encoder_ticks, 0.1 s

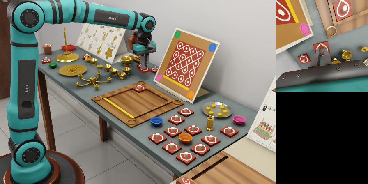R joints -1 4 102 0 73 -89, 694 15 75, 1 0 -100, -100 -1 -1, 11. Camera -82 -1249 703, 45 77 -46, 86 -51 0
2034,2096,3206,2051,2884,1032,11

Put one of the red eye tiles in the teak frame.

2105,2058,3250,2049,2881,921,0
